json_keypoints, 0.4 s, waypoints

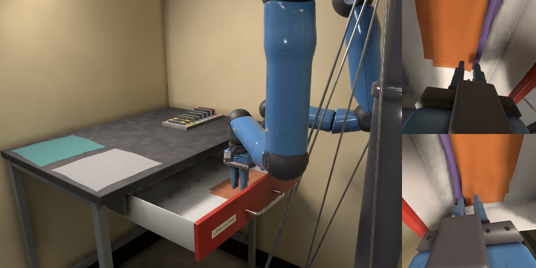R 311 -161 713, 0 0 -100, 100 0 0, 24. L 312 30 713, 0 0 -100, -100 0 0, 24. Base. Camera -248 903 1210, 61 -74 -29, -78 -63 -3
{"right": {"points": [310.3, -161.2, 832.6, 288.6, -161.5, 712.6, 332.5, -161.5, 712.7]}, "left": {"points": [311.5, 30.1, 833.2, 289.7, 30.0, 713.2, 333.6, 29.9, 713.2]}, "base": [0.0, 0.0, 0.000]}

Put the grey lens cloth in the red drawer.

{"right": {"points": [339.6, -150.9, 920.5, 330.7, -151.5, 798.8, 374.3, -151.5, 803.5]}, "left": {"points": [340.0, 38.5, 919.9, 331.3, 38.4, 798.2, 375.0, 38.2, 803.1]}, "base": [0.1, 0.0, 0.000]}
